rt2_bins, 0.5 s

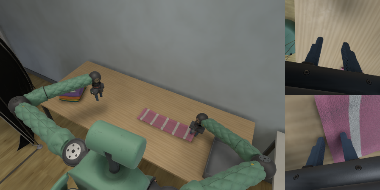R 800 -189 24, 0 12 -99, -2 99 12, 32. L 590 568 241, 0 0 -100, 100 1 0, 38. Base. Camera -189 -260 1332, 63 35 -70, 49 -87 1

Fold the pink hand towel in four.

0 128 129 123 128 128 128 180 128 128 128 128 128 128 166 128 128 128
